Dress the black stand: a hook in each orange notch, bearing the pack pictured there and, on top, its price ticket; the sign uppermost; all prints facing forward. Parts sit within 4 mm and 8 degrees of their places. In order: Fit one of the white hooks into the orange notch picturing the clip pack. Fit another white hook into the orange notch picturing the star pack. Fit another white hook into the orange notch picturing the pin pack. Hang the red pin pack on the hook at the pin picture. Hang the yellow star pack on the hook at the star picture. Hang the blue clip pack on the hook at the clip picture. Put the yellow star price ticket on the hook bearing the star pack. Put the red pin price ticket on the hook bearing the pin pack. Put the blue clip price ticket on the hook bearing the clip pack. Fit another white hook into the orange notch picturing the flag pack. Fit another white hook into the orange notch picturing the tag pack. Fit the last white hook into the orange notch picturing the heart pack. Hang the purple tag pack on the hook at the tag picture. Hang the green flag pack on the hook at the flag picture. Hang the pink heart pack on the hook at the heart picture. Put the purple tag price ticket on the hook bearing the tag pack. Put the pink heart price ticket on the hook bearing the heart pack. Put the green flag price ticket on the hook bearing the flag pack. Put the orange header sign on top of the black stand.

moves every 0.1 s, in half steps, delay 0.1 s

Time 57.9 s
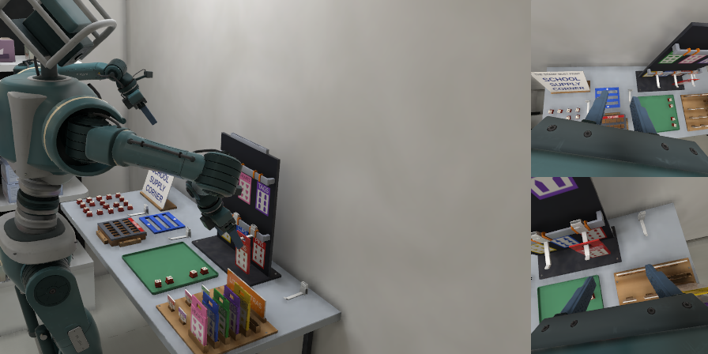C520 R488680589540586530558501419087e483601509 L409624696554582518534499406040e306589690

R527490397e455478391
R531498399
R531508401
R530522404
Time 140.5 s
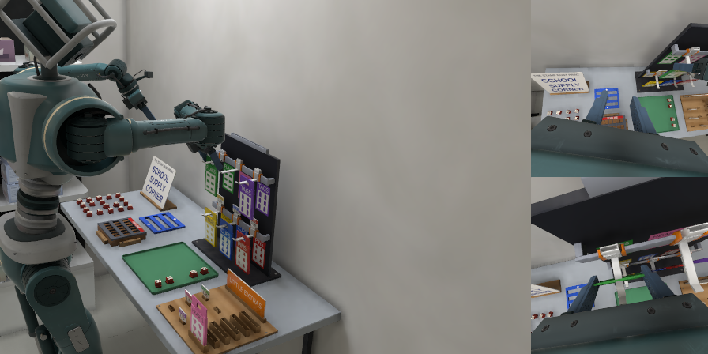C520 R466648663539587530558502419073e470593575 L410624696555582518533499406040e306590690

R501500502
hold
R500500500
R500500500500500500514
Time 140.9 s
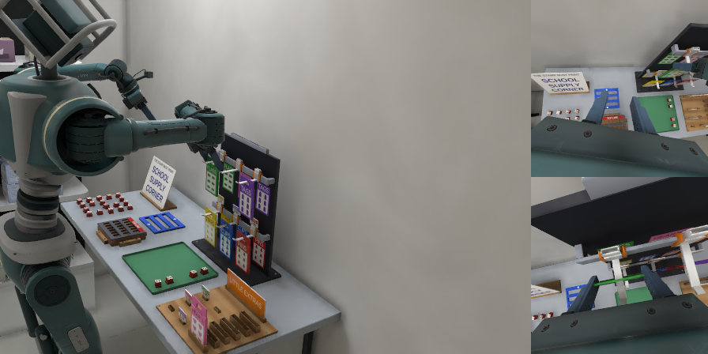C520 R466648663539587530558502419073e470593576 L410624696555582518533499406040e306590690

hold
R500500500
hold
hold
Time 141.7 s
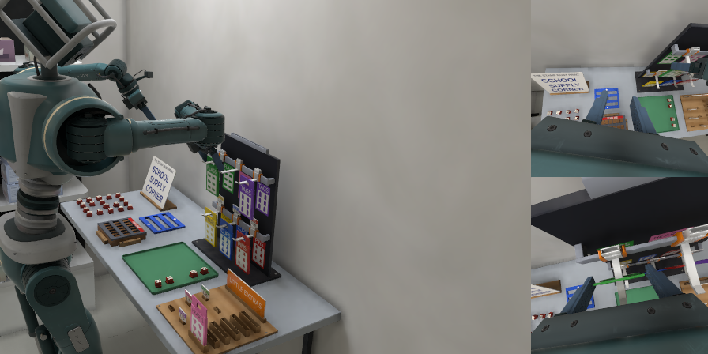C520 R466648663539587530558502419087e470593575 L410624696555582518533499406040e306590690

R460472457e512478483
R459480433
R468496411
R484512399
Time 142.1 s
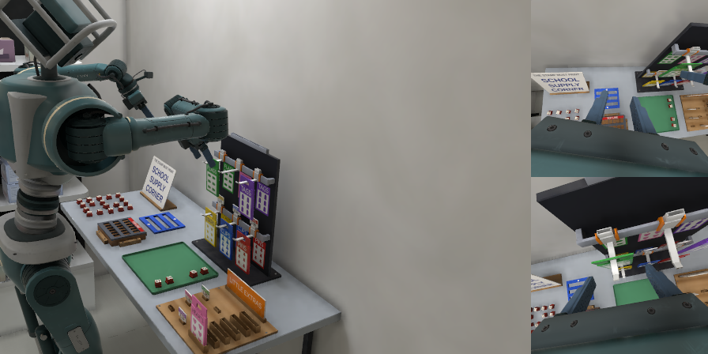C520 R458643654539587530558502419087e473589571 L410624696555582518533498406040e306591690

R499526396
R512536396497500500500
R523540398e533512415
R531542401e529512405
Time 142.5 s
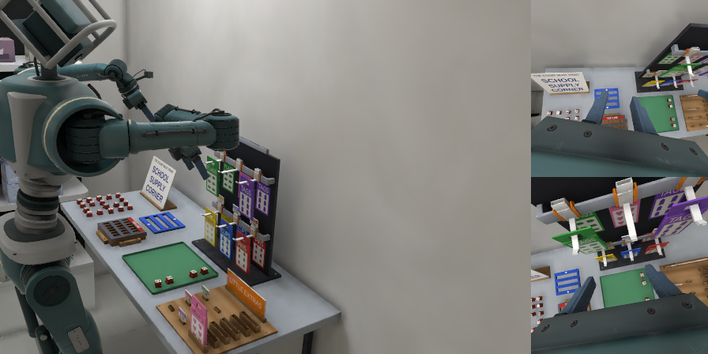C520 R457646635540587531559502419087e481591556 L410624696555582518533498406040e306591690

R535542403e522514403
R539544405e516516398
R543542407
R546542408
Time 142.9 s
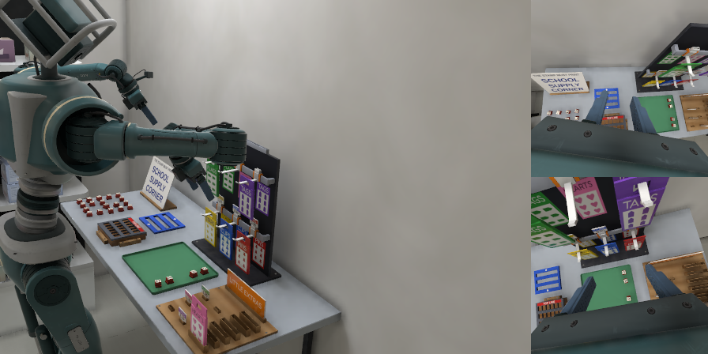C520 R464656612540587530559501419087e486594535 L410624696555582518533498406040e306590690

R547540409
R548540408e482506383
R547538409e473504388
R546536408500502500500e464500389
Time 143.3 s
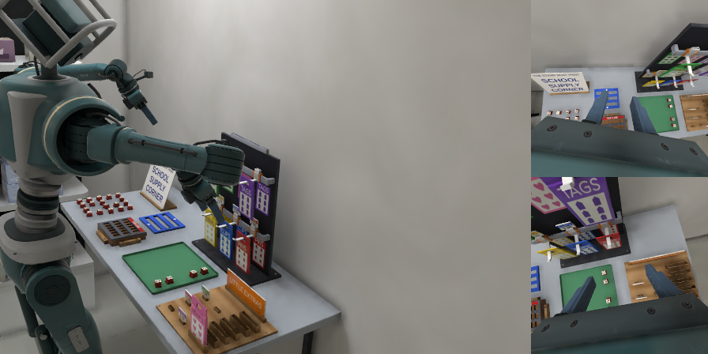C520 R473663595540587530559501419087e484596510 L410624696555582518533498406040e306590690

R540536404
R536534402
R530534400
R520530397
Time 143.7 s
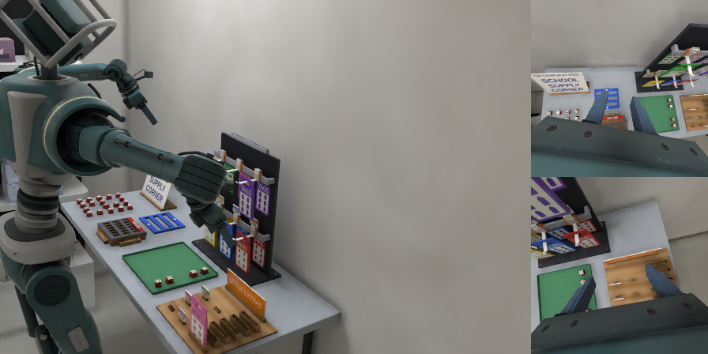C520 R483672573540587530558501419087e474597487 L410624696555582518533498406040e306590690

R509530396
R493528398
R478528398
R463530405
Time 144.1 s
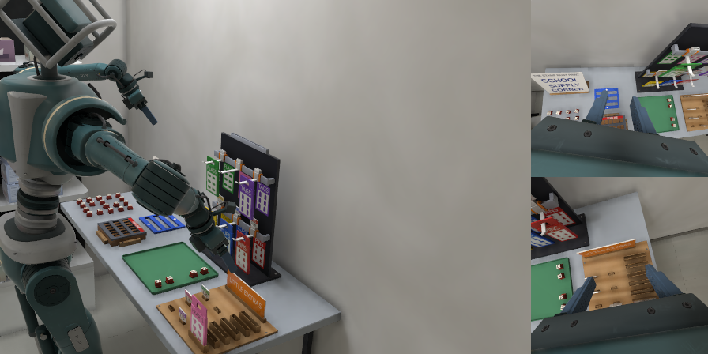C520 R485678551540587530558501419087e458595468 L410624696555582518533498406040e306590690

R455536414
R458544434
R468552454e496494501
R483556478e532508516
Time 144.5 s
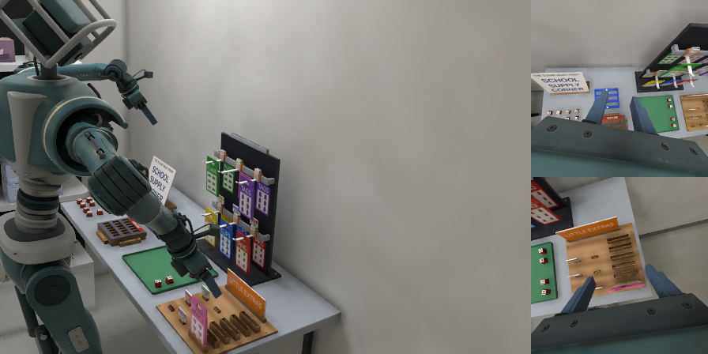C520 R477686533540587530558501419087e444591459 L410624696555582518533498406040e306590690

R494558492e550518527
R500546500
R500532500
R500516500499500498500
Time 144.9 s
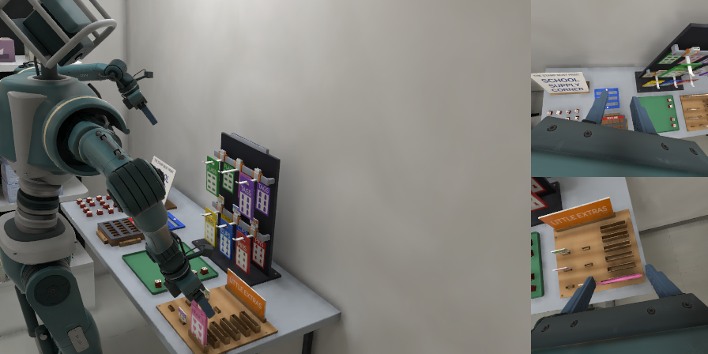C520 R474697530540587530558501419087e451593463 L410624696555582518533499406040e306590690

hold
hold
hold
hold
R500500503503502500483
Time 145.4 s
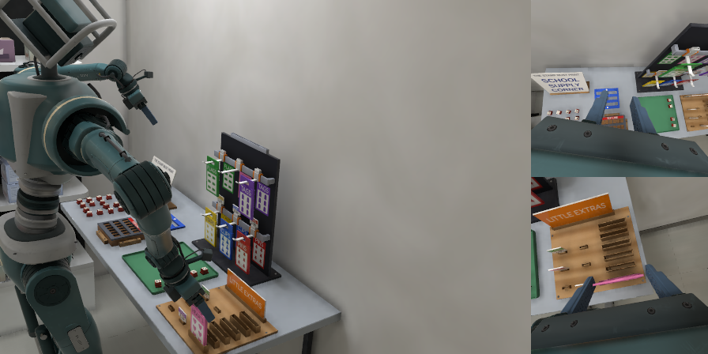C520 R474699530541587529558500419087e453595464 L410624696555582518533499406040e306590690

hold
R498502501
hold
hold
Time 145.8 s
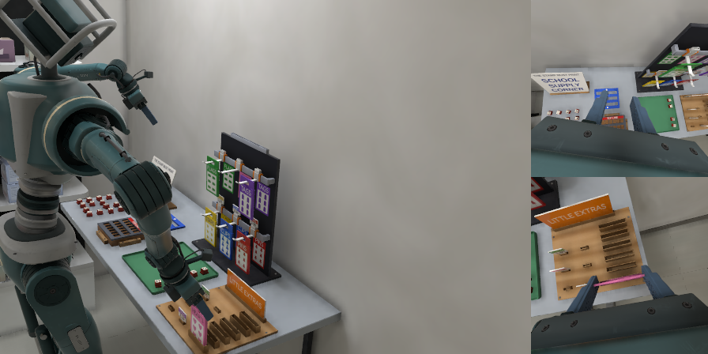C520 R474699530541586530557501418074e453595464 L410624696555582518533499406040e306590690

hold
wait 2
R500490500
R498478501
R500464500 L500500500
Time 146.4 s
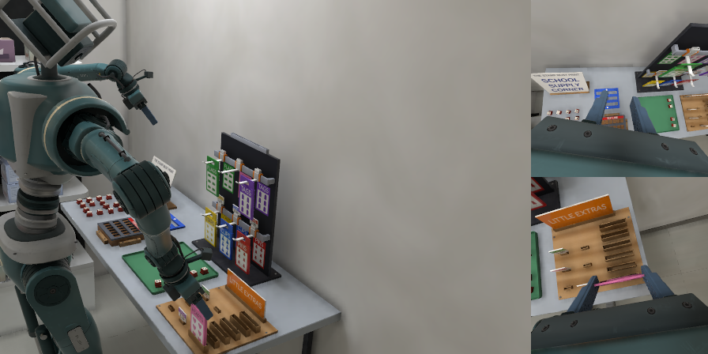C520 R474698530541586530557502418074e453594464 L410624696555582518533499406040e306590690

R502454503
R512446513
R525444529
R540448553
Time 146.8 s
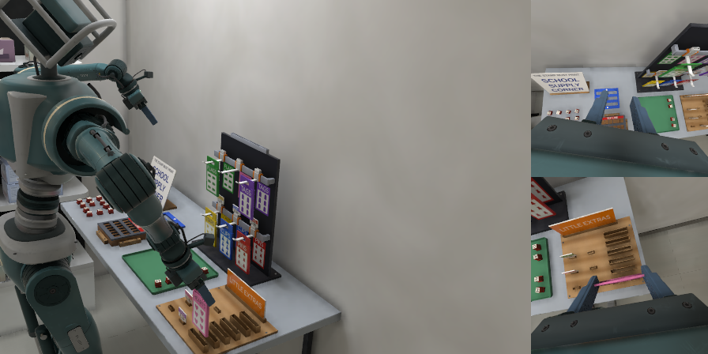C520 R476688532541586530557501418074e447590460 L410624696555582518533499406040e306590690

R548452574
R548456587
R542458591
R528456594
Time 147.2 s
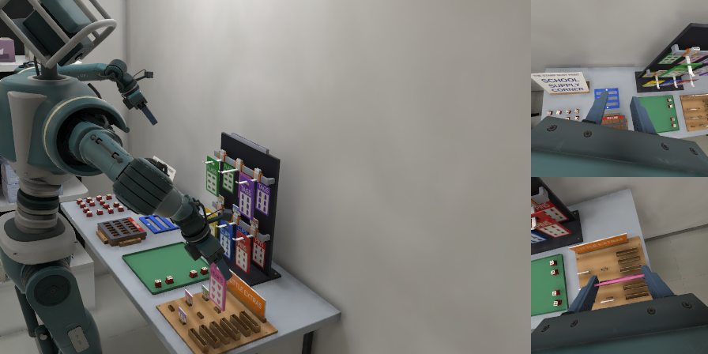C520 R485678548540586530557501418074e453593464 L410624696555582518533499406040e306590690

R516452594498500501500
R503446593
R493444593
R483442590501500502500
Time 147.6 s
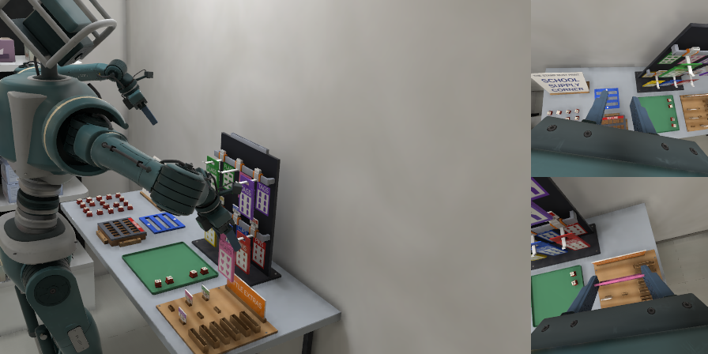C520 R488667568540587529557501418073e467598477 L410624696555582518533499406040e306590690

R474440588e553500583
R467440585e550492593
R463442583e545488599
R460444583498500501500
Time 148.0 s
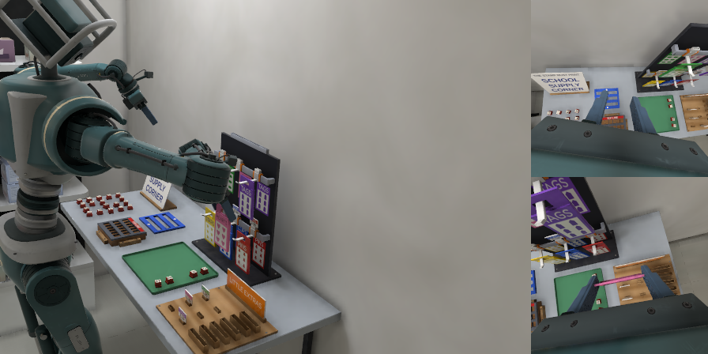C520 R483656584539587529557502418073e478599495 L410624696555582518533499406040e306590690

R458444584
R457448585
R459452589
R463460593e506478614
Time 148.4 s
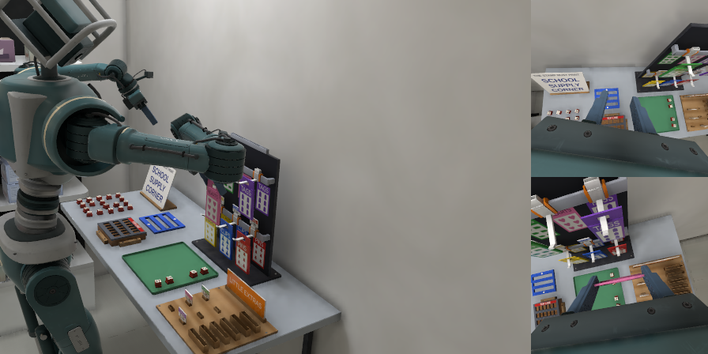C520 R473644604539588528557501418073e485596518 L410624696555582518533499406040e306590690

R468468597
R482486599
R494502595
R509522576
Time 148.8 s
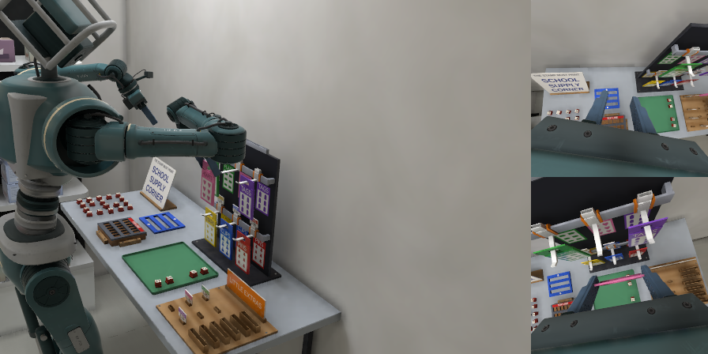C520 R467639624539588528557501418073e485592541 L410624697555582518533499406040e306591690

R519534551
R520534527
R516526511
R508514504
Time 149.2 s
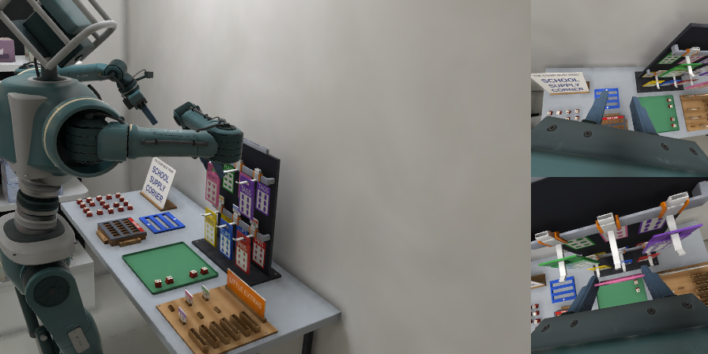C520 R470645634539588529557502418073e483596550 L410624696555582518533499406040e306591690

hold
hold
hold
R509500506
R520502513502500496500
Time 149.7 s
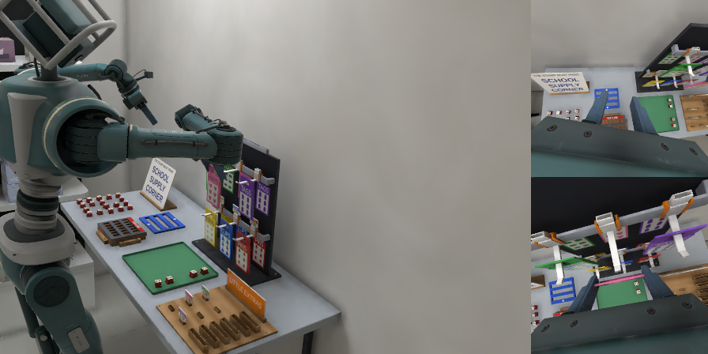C520 R471646634539588529557502418073e483597550 L410624696555582518533499406040e306591690

R525506516e498496507
R523508518
R527504520
R528504521
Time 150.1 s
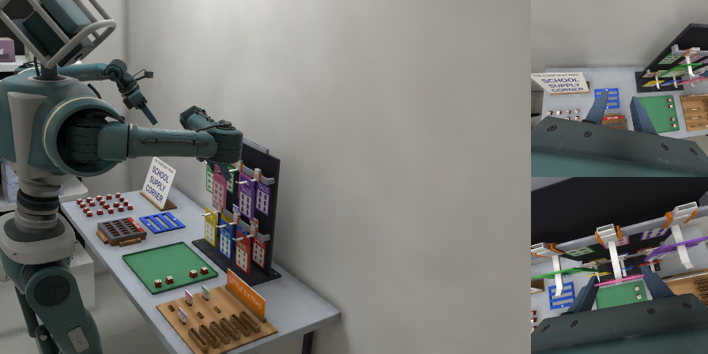C520 R475647638540587529557501418073e482596551 L410624697555582518533499406040e306591690

R524502519
R519502516
R514502509
R508502504
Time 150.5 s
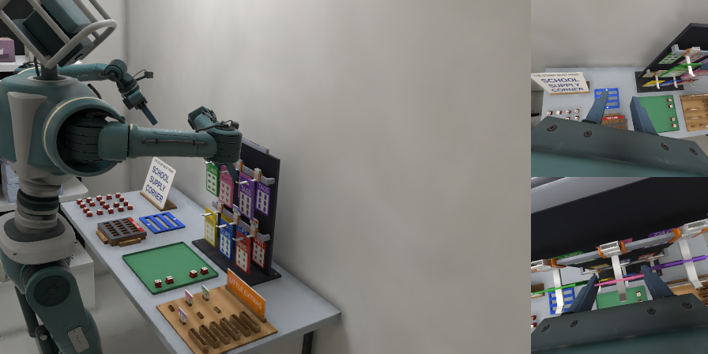C520 R481648641540587529557501418073e482597553 L410624696555582518533499406040e306591690

R504502502
hold
hold
hold
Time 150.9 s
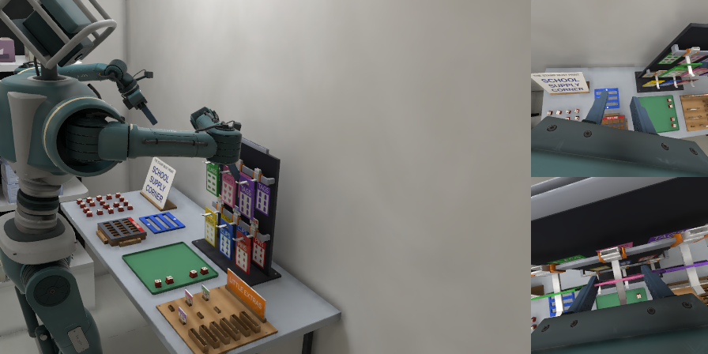C520 R482648642540587529557501418073e482597553 L410624696555582518533499406040e306591690

R498500501500500500514
hold
R500500500
hold
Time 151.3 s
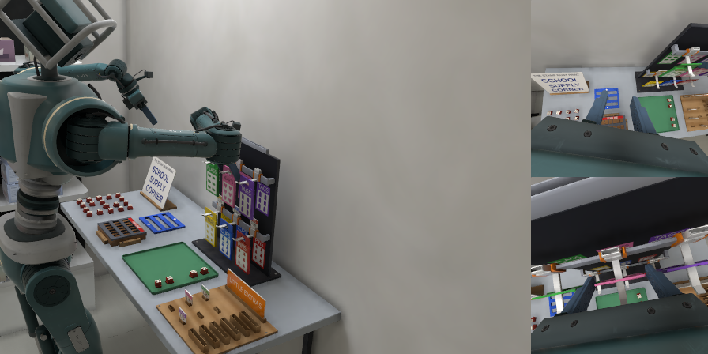C520 R482648642540587529557501418087e482597553 L410624696555582518533499406040e306591690

hold
hold
R494494495
R483486488
R471476475
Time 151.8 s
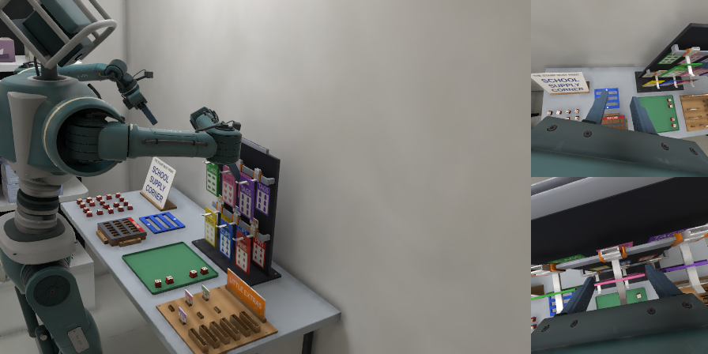C520 R482648642540587529557501418087e482597553 L410624696555582518533499406040e306591690

R460476460e509484476
R454492439e511492464
R453514421498500501469e513506450
R460538410e513518440
